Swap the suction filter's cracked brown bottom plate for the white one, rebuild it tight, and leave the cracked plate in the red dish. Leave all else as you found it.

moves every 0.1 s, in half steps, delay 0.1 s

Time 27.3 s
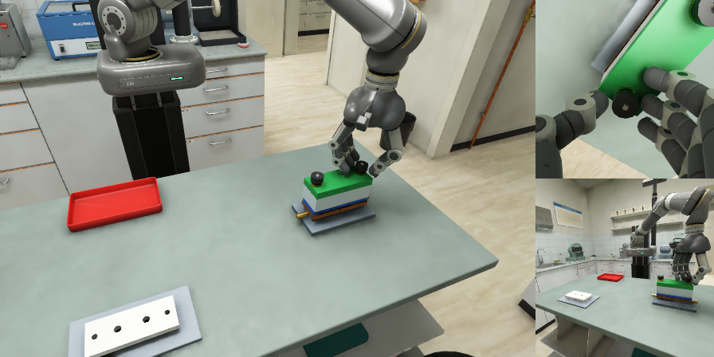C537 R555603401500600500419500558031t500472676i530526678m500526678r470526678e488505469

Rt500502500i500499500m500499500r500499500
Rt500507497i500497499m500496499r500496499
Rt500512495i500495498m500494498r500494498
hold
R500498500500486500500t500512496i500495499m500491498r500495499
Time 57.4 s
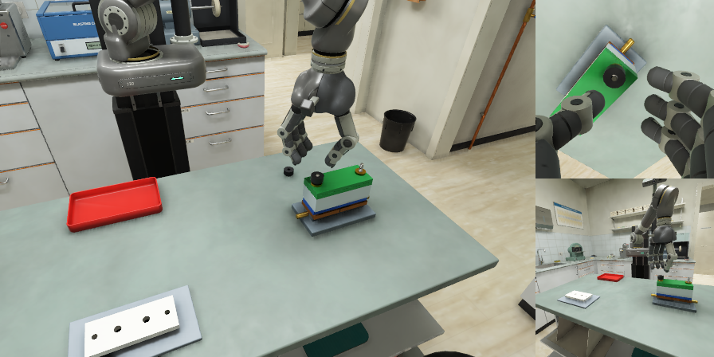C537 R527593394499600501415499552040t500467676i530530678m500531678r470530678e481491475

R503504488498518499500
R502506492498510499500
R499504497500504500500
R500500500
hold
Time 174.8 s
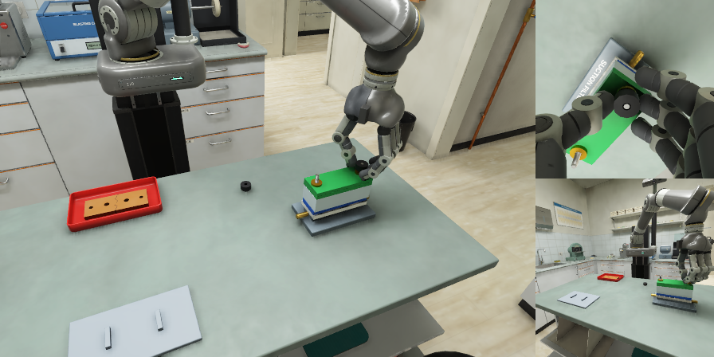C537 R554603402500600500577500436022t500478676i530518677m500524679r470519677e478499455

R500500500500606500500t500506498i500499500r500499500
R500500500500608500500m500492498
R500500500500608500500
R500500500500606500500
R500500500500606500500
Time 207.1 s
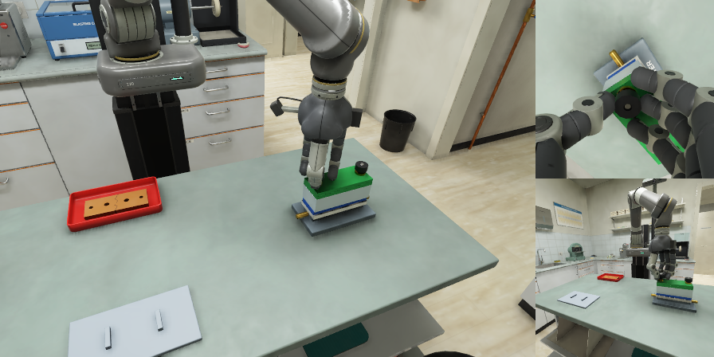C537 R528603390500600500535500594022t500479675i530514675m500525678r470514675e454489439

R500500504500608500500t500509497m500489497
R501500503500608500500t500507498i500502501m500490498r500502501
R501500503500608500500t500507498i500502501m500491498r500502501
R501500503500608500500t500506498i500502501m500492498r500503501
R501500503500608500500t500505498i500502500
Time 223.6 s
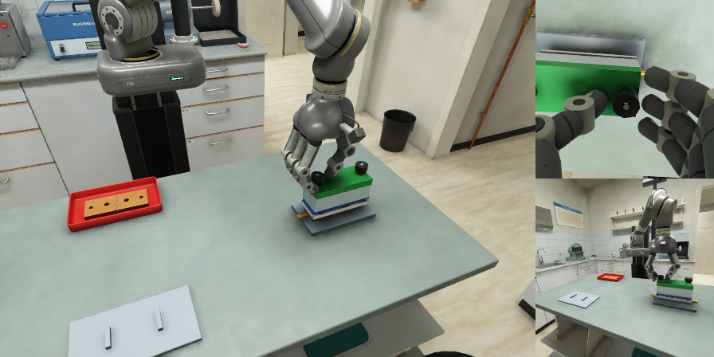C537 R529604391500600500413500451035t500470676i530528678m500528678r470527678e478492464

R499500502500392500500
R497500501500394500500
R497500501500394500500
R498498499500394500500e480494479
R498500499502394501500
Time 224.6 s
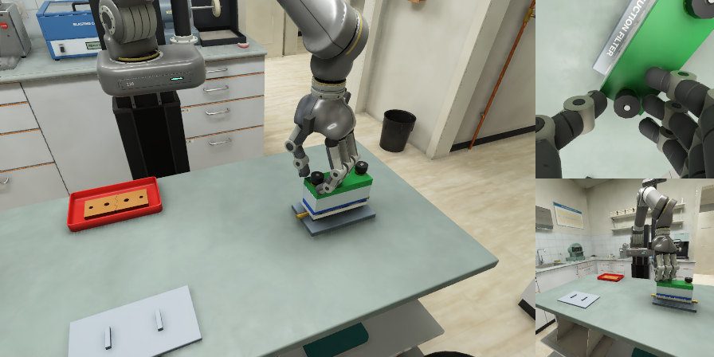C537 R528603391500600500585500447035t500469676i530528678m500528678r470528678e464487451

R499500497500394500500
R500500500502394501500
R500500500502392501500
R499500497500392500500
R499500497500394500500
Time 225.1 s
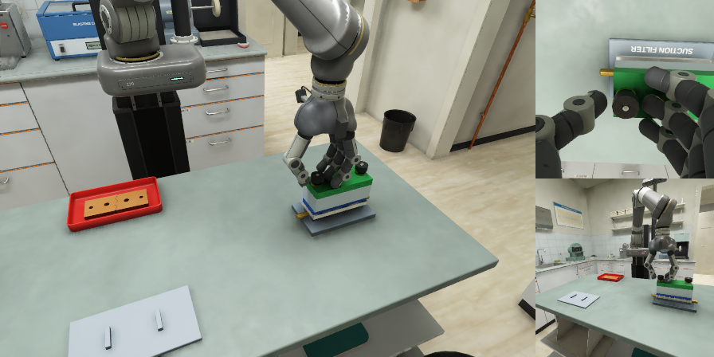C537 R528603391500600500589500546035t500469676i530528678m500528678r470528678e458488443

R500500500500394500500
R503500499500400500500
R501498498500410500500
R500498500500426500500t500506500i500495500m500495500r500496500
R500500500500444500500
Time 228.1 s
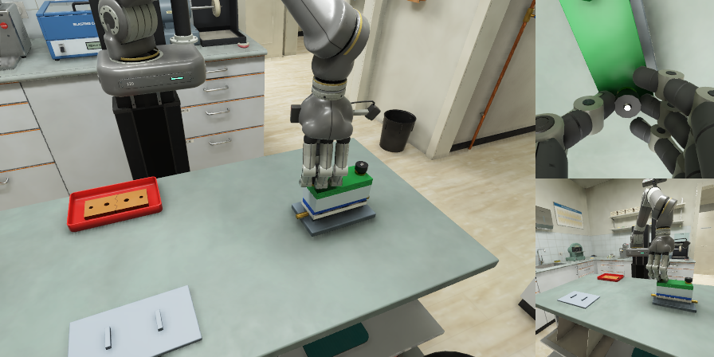C537 R529604392500600500493500400022t500479676i530517677m500524678r470518677e470488457

R500500500500606500500r500501500
R500500500500606500500t500507498i500499500m500493498r500499500
R498500499500606500500t500510496i500498499m500492497r500498499
R498500499500606500500t500511496i500497499m500491497r500497499
R498500499500600500500
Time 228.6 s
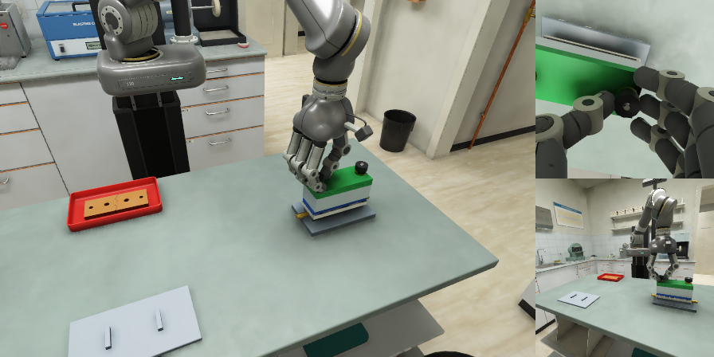C537 R529604391500600500411500454021t500479675i530517677m500524678r470518677e477491463

R498500499500590500500
R498500499500574500500t500510497m500490498
R497500501500556500500
R497498501500534500500t500509497
R497500501500514500500t500508497m500490497
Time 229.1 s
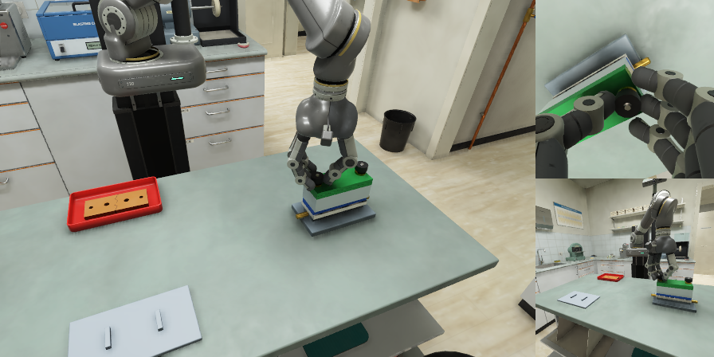C537 R529604391500600500403500522021t500479676i530515676m500524679r470516676e482495469

Rt500507497i500501500m500491497r500501500
Rt500507498m500492498
Rt500506498i500501501
R497500501500512500500r500501501
R497500501500530500500t500507498
R497500501500542500500
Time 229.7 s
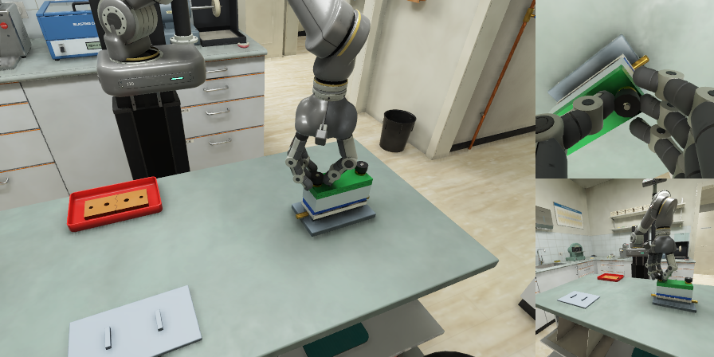C537 R529604391500600500405500532022t500479676i530516677m500524679r470517677e482495469

R498500499502546501500
R497500498500536500500t500506498i500501500
R495500497500518500500t500505498m500493498r500501500
Rm500494498
Rt500504499i500501500
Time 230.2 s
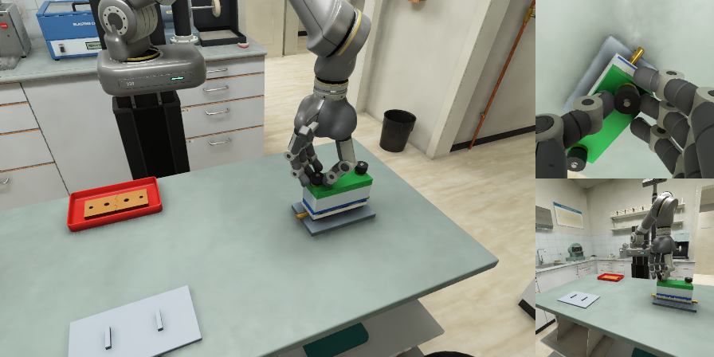C537 R529604392500600500418500557022t500478676i530517677m500523679r470518677e485497472

hold
Rt500502499m500497499
Rt500501500m500500501
Rt500499500i500501500m500502500r500501500
Rt500497500i500503500m500503500r500503500
Rt500496499i500504500m500504499r500505500
Rt500492499i500509500m500507499r500509500
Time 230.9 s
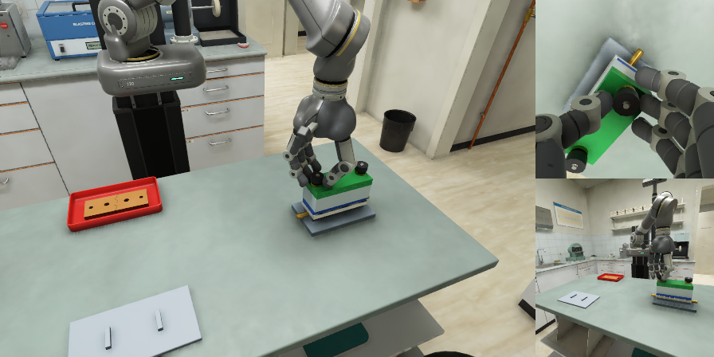C537 R529604391500600500418500557027t500475677i530519677m500525679r470520677e485498471

Rt500491500i500510501m500505500r500509501
Rt500494500m500503500
hold
Ri500502500r500502500
R500498500
Ri500501500
R500492500
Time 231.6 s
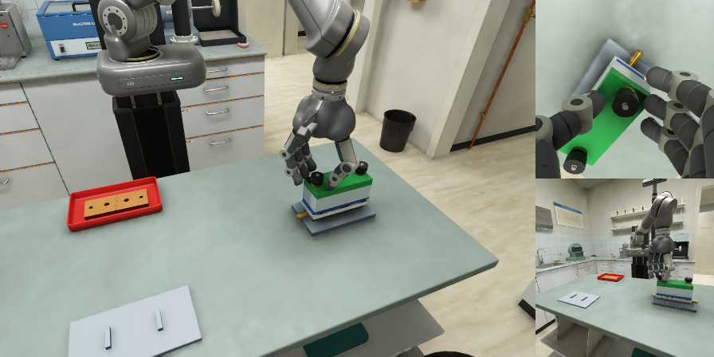C537 R529603391500600500418500557040t500467676i530530678m500531678r470530678e485498471

R500482500
R501466498500498500500
R502448497500494500500
R507436492500488500500t500492500i500509500m500508500r500508500
R514436487500480500500t500485500i500516500m500515500r500515500
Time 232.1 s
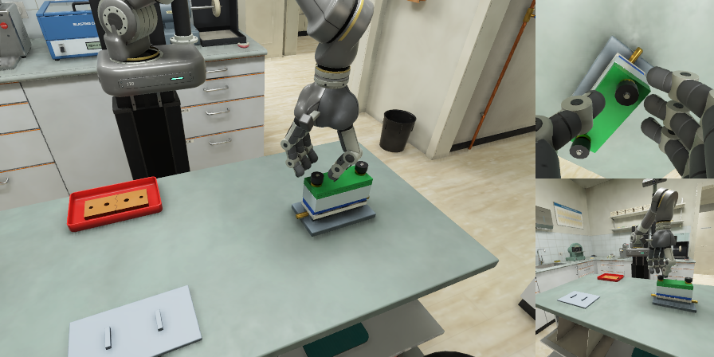C537 R529596391500600500417500556040t500467676i530530678m500531678r470530678e483495472

R523446481500468500500
R528458475500460500500i500509500
R533466471500454500500
R533470471500454500500
R529472473500458500500
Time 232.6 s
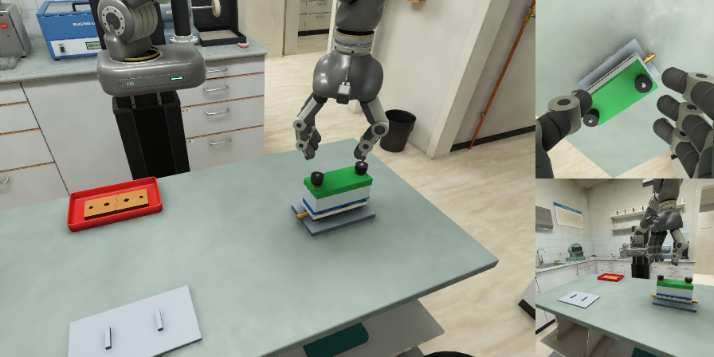C537 R536582385500600500404500526068t500454676i530545678m500545678r470545678e480495465

R524476479500464500500
R519482483500472500500
R513488489501482498500
R509492492501488498500
R506494494500492500500
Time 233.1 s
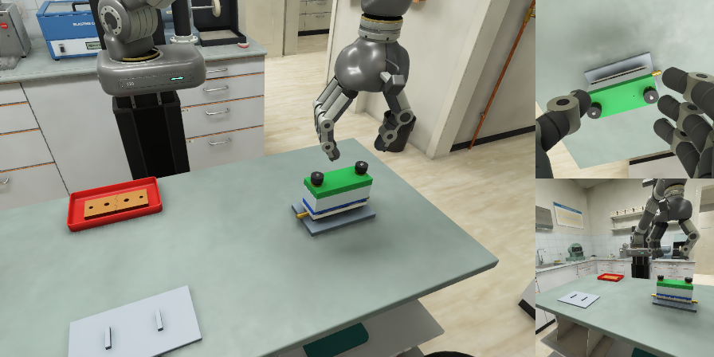C537 R542576380500600500400500496069t500453676i530545678m500545678r470545678e480501456

R504498498500494500500
hold
hold
hold
hold
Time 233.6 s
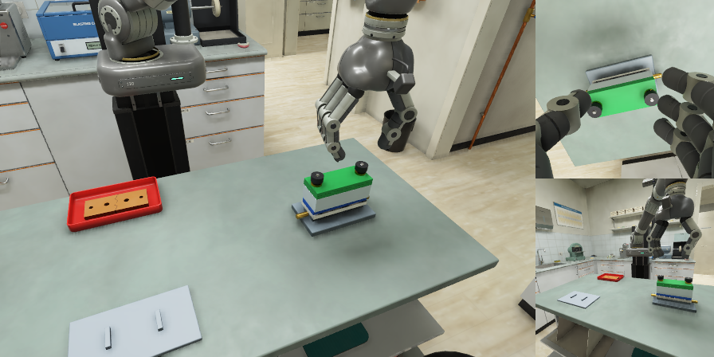C537 R543575379500600500400500491069t500453676i530545678m500545678r470545678e480502455

hold
hold
hold
hold
hold
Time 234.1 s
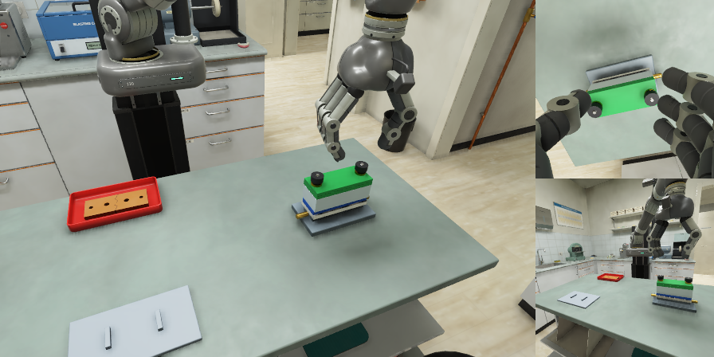C537 R543575379500600500400500491069t500453676i530545678m500545678r470545678e480502455

done
